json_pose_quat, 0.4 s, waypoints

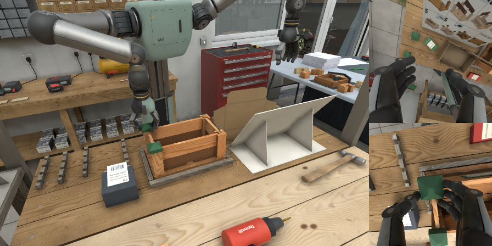R 368 -297 1033, -11 3 -99, 31 95 0, 45, tips 0 -29 145, 23 33 147, 0 34 147, -23 22 145. L 542 383 1230, 0 0 -100, 0 -100 0, 64, tips 0 42 145, 23 -40 147, 0 -40 147, -23 -40 147. Base. Camera 1096 -586 1498, -71 48 -51, 58 81 -4
{"right": {"position": [0.368, -0.297, 1.033], "rotation": [0.057, -0.159, -0.986, -0.008], "gripper": 0.045, "thumb": [0.000, -0.029, 0.145], "index": [0.023, 0.033, 0.147], "middle": [0.000, 0.034, 0.147], "ring": [-0.023, 0.022, 0.145]}, "left": {"position": [0.542, 0.383, 1.230], "rotation": [0.001, -1.000, -0.002, 0.001], "gripper": 0.064, "thumb": [0.000, 0.042, 0.145], "index": [0.023, -0.040, 0.147], "middle": [0.000, -0.040, 0.147], "ring": [-0.023, -0.040, 0.147]}, "base": [0.000, 0.000, 0.000]}

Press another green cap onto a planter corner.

{"right": {"position": [0.369, -0.297, 1.033], "rotation": [0.057, -0.158, -0.986, -0.008], "gripper": 0.048, "thumb": [0.000, -0.031, 0.145], "index": [0.023, 0.034, 0.147], "middle": [0.000, 0.035, 0.147], "ring": [-0.023, 0.024, 0.145]}, "left": {"position": [0.551, 0.404, 1.176], "rotation": [0.001, -0.991, -0.130, 0.003]}}
